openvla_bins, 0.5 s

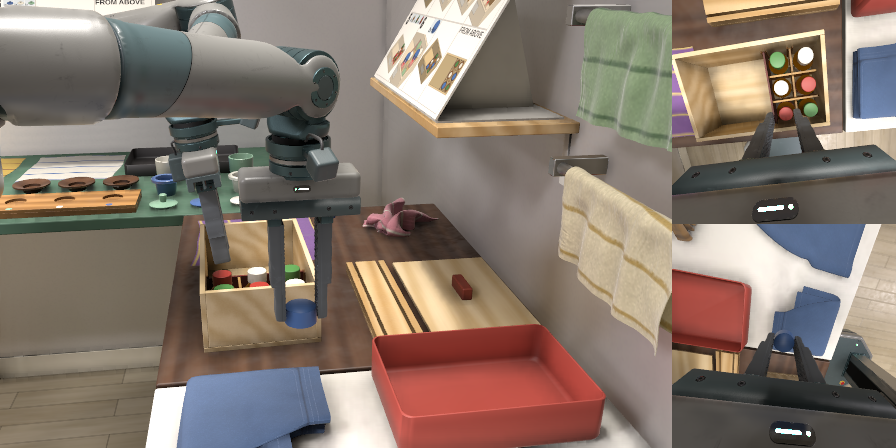R -41 96 791, -1 94 35, -98 6 -17, 36. L -178 39 1046, 14 92 38, 19 35 -92, 37. Base. Camera 532, 0 -94 -35

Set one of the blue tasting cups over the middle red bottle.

128 128 128 128 128 128 60 147 103 190 126 124 138 89 128 128 128
